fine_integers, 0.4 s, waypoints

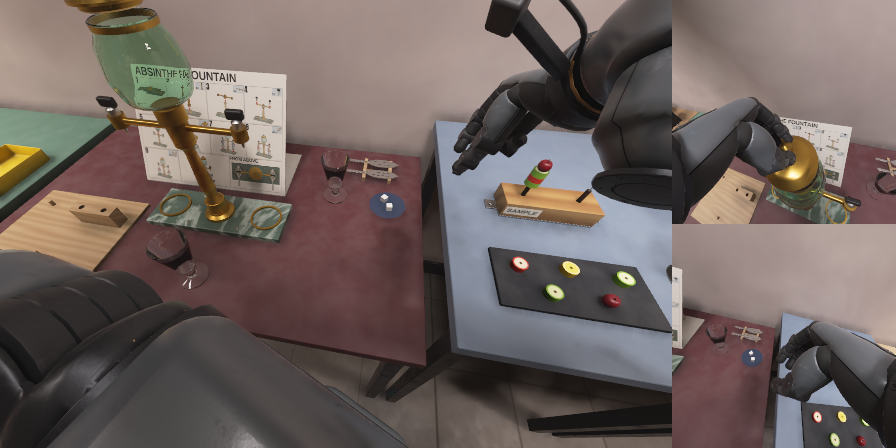R 445 50 328, -4 31 -95, 100 9 -1, 24, tips 17 26 124, 25 67 125, 6 67 125, -13 41 67. L 344 546 497, 36 -21 -91, -51 -86 0, 12, tips 17 -31 123, 25 -59 125, 6 -60 124, -14 -43 56. Camera 115 40 540, 53 33 -78, 53 -85 0
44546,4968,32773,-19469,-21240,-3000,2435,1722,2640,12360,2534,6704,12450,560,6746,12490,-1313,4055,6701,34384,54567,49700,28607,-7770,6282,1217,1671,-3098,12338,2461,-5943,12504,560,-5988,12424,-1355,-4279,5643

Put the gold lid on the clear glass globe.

44528,4968,32790,-19600,-21213,-3075,2513,1712,2588,12288,2550,6707,12449,560,6767,12502,-1339,4093,6525,34539,53951,49346,28546,-7784,6286,0,2037,-5510,11436,2362,-4550,11998,560,-4962,11970,-1338,-4224,5684
